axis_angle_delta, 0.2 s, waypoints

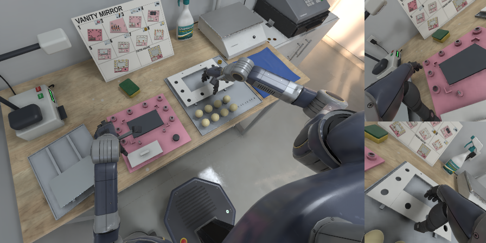R 536 -282 938, 0 4 -100, 100 2 0, 75, tips 15 2 125, 21 92 125, 4 92 125, -13 93 121, -27 93 108. L 481 211 947, 2 -3 -100, -100 -8 -2, 96, tips 15 28 114, 21 -120 115, 4 -121 116, -12 -121 112, -28 -117 93. Base. Camera 153 118 1611, 37 -24 -90, -49 -87 3

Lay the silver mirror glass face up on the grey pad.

right position: 0.0 -0.1 0.0; rotation: -0.16 -0.23 -0.96 0.6; gripper: 7.5; thumb: 0.0 0.0 0.0; index: 0.0 0.0 0.0; middle: 0.0 0.0 0.0; ring: 0.0 0.0 0.0; little: 0.0 0.1 0.0
left position: -1.5 5.5 0.0; rotation: -0.14 0.22 0.97 2.1; thumb: 0.0 -0.1 0.1; index: 0.0 0.0 0.0; middle: 0.0 0.2 0.0; ring: 0.0 0.0 0.0; little: 0.0 -0.1 -0.1
base: 0.0 0.0 0.0
